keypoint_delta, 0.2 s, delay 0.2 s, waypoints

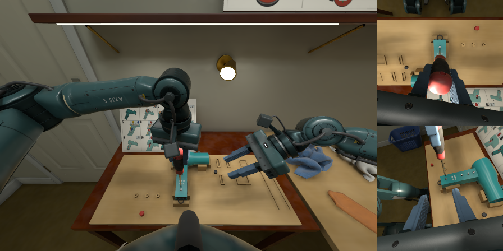R 120 311 210, -77 64 0, 1 0 100, 42. L -29 297 226, 0 100 0, -97 0 23, 31. Base. Head 0 38. Camera 1290, 0 61 79, 100 0 0

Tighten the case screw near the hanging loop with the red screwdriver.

R500499500 L499502501531500492471500507 B500500500
